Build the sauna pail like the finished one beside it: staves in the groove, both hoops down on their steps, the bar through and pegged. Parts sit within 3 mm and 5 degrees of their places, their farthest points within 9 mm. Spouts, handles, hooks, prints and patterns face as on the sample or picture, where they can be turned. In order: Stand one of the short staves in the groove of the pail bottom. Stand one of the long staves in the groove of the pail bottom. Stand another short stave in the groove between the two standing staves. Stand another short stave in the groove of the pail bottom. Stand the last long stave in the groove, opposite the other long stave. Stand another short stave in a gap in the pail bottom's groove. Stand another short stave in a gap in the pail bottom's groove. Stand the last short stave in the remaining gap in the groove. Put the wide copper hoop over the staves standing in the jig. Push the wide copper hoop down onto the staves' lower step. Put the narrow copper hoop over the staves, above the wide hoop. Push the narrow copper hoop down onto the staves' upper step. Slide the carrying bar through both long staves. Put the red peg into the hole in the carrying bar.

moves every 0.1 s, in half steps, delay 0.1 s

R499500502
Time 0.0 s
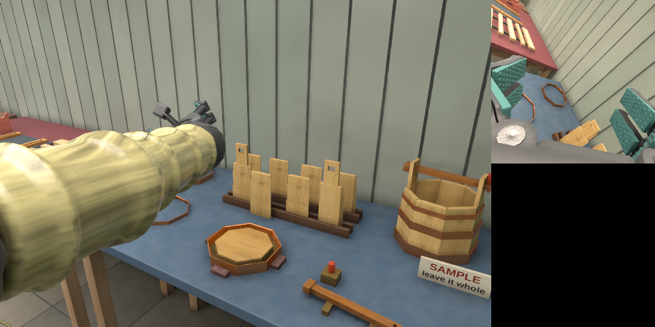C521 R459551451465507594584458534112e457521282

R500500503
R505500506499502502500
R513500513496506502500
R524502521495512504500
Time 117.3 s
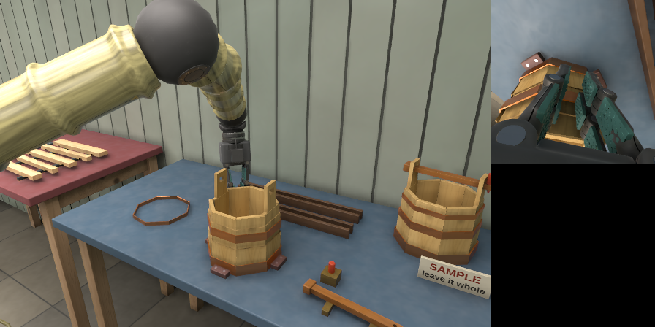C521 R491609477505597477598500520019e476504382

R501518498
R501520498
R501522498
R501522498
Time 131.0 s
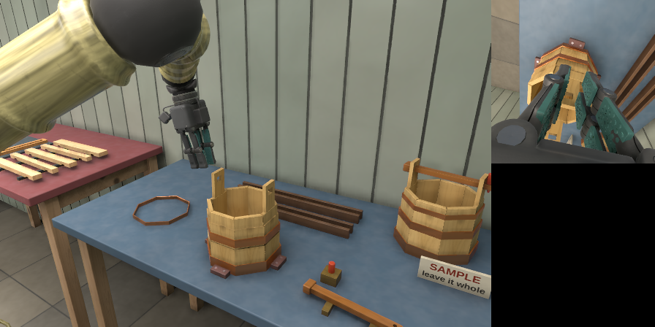C521 R470576465520597487555500584019e474495357

R530458481505500509500e503512454
R550484468511500516500
R567502456514500524500
R582512447518500529500
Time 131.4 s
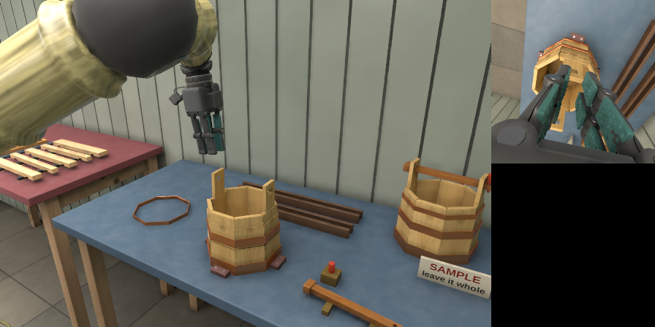C521 R478568460510599494555500584019e474496346

R588514442521502532500
R592514440521502532500
R592514440521500532500
R591514442521500532500
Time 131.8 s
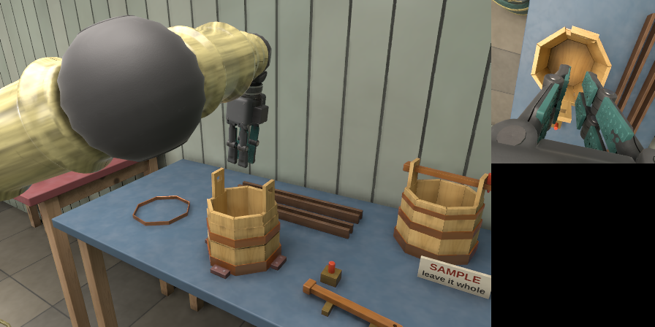C521 R498571447486599509555500584019e476511327

R587512444519500530500
R575516449518500526500
R558524461514500521500
R537542475509500512500
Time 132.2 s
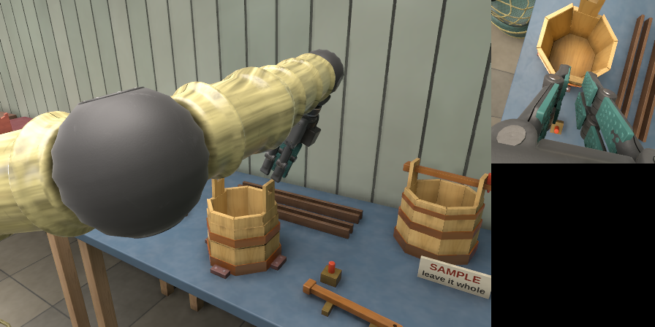C521 R516574435464591523555500584019e477523317

R517556491504500505500
R504564498
R498566499
R497568500
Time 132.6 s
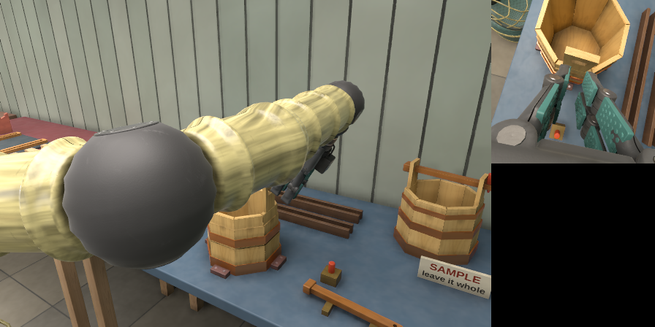C521 R520587432460588526555500584019e478529316

R497568500
R499566502
R497562500
R497550500
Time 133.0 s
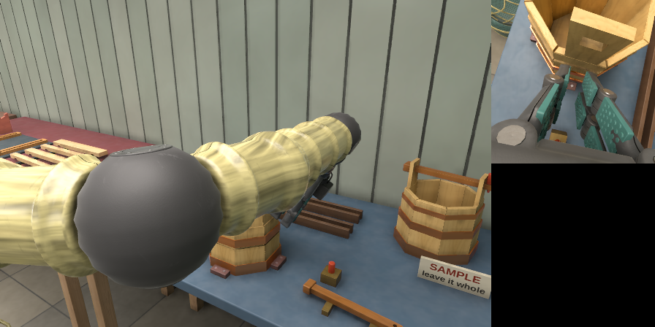C521 R520602432460588525555500584019e479534317

R497536500
R499518502
hold
hold
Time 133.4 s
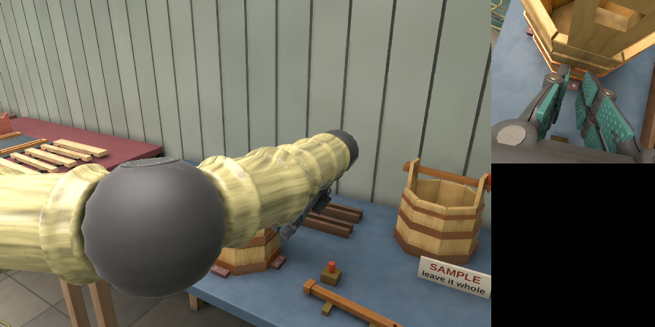C521 R520609432461588526555500584019e480537317

hold
R496506502
R492514504498500499500
R493514502
R496512502
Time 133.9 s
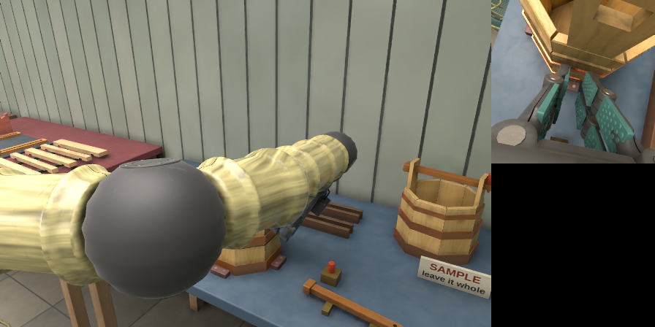C521 R520610433461588525555500584019e480537317

R499512502
R499510502
R498508503
R494510505
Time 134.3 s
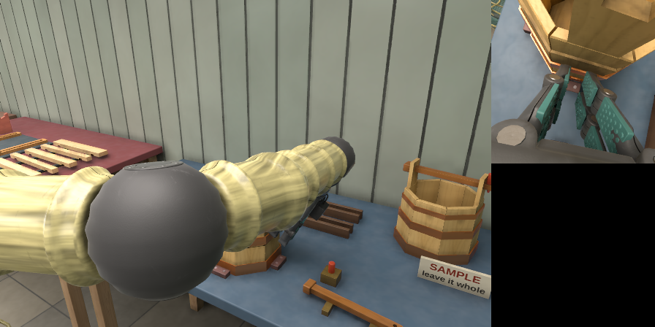C521 R519613433461589525555501584019e480538318

R491510505
R489510507
R488514509
R485516509
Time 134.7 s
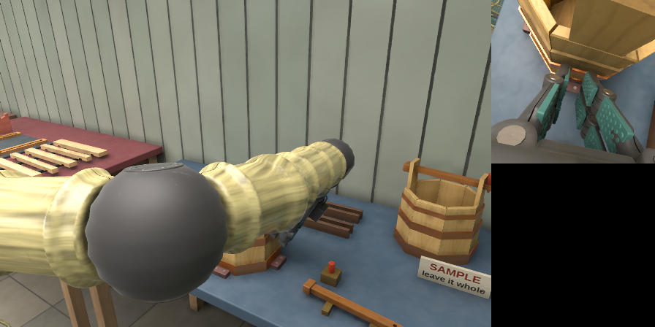C521 R519614433461589525555500584019e480538318

R484518511
R481522511498500499500
R479524514
R478526516
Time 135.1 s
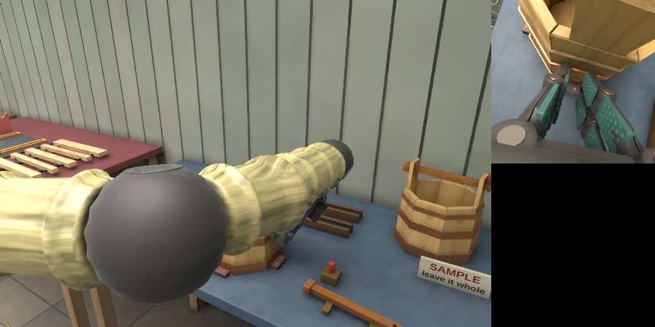C521 R518614433461588526555500583019e480539317

hold
R476526517
hold
R478526516
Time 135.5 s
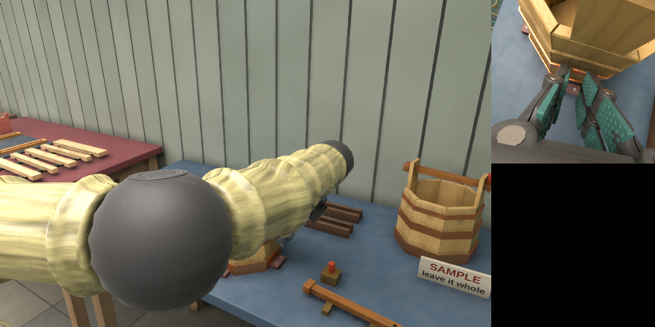C521 R518614433461588527555499583019e480538318

R476526517
R474528520
R471530521
R469532524
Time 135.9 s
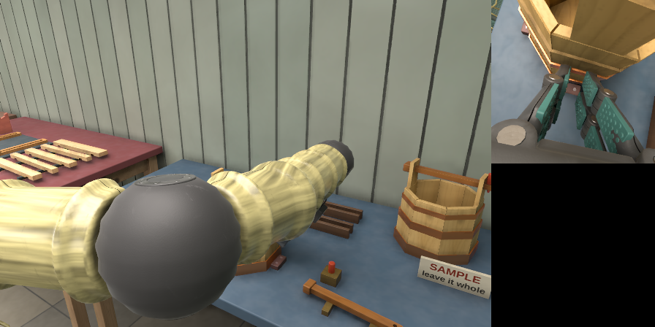C521 R518614433461588527555499583019e481538319

R466534524
hold
R466534524
hold
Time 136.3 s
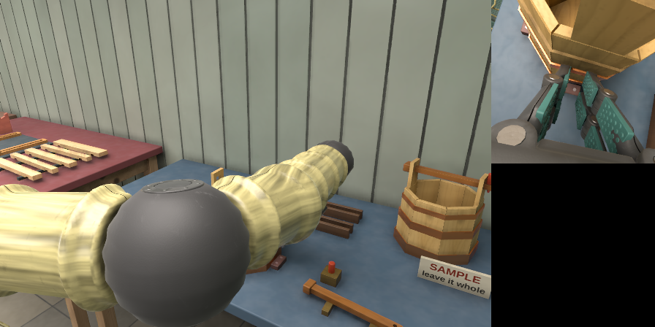C521 R518614433461588527556499583020e481537320

hold
R471526521
R478518516
R485510509
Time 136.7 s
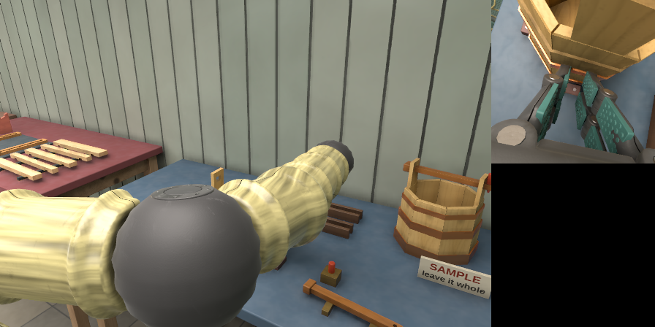C521 R518614433461588527556499583020e481536321

R492502504
R501492498
R508482493
R510470480
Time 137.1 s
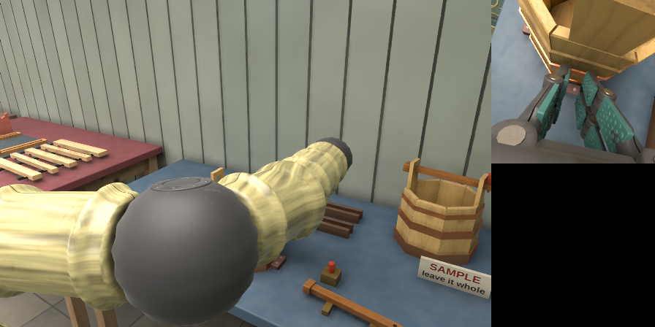C521 R518613433461589525555500584019e481536321

R509466472
R510472467
R514484465
R517500472
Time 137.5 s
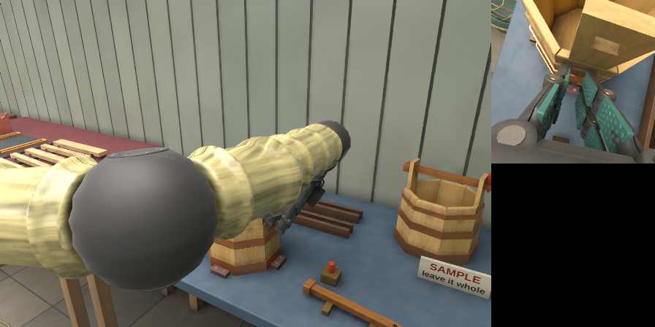C521 R517604432462589524555500584019e479535315

hold
R494496511
hold
R490494513
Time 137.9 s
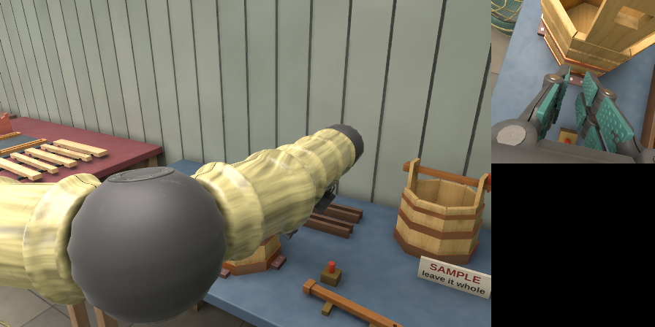C521 R521604427461588526555500584019e478535314

R494484508
R498466503
R502442497
R505422491
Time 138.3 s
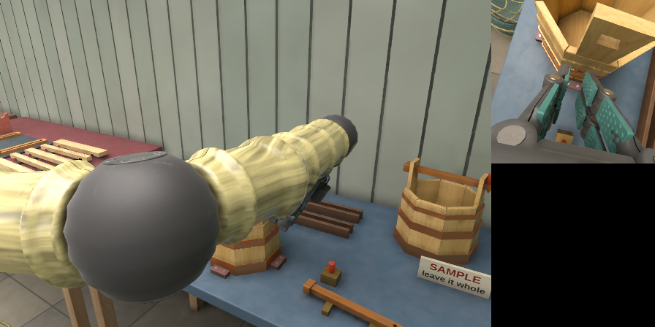C521 R519601430462589525555500584019e478534314

R506412489
R498406503498500499500e496476502
R480424520495500494500
R463450532491500488500
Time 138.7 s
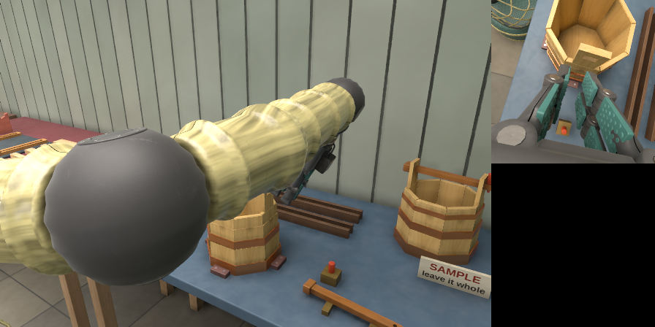C521 R520581428462589525555500583019e477528313

R445474548488498483500
R429492559484498478500
R420500564481500472500
R416500566481500470500
